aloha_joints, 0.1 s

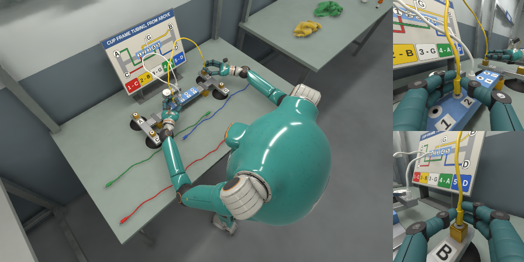R joints 12 36 11 88 106 -32 16, 576 -394 114, 92 40 -4, 40 -91 8, 6, tips 0 -10 142, 12 12 145, -12 14 146. L joints 39 13 -28 80 93 -26 23, 572 -86 115, 51 -86 -2, -86 -51 -3, 6, tips 0 11 142, 12 -11 145, -12 -14 145. Torso joints 483. Base. Camera 23 478 1040, 30 -43 -85, -81 -58 1
[0.674, 0.234, -0.482, 1.397, 1.617, -0.454, 0.405, 0.05, 0.000, 0.011, 0.142, 0.012, -0.011, 0.145, -0.012, -0.014, 0.145, 0.217, 0.632, 0.201, 1.533, 1.847, -0.562, 0.281, 0.05, 0.000, -0.010, 0.142, 0.012, 0.012, 0.145, -0.012, 0.014, 0.146, 0.483, 0.000, 0.000, 0.000]

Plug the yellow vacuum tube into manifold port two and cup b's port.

[0.674, 0.227, -0.483, 1.369, 1.622, -0.462, 0.382, 0.00, 0.000, -0.010, 0.131, 0.012, 0.007, 0.136, -0.012, 0.006, 0.136, 0.226, 0.619, 0.199, 1.501, 1.851, -0.575, 0.260, 0.00, 0.000, 0.011, 0.131, 0.012, -0.006, 0.136, -0.012, -0.007, 0.136, 0.481, 0.000, 0.000, 0.000]
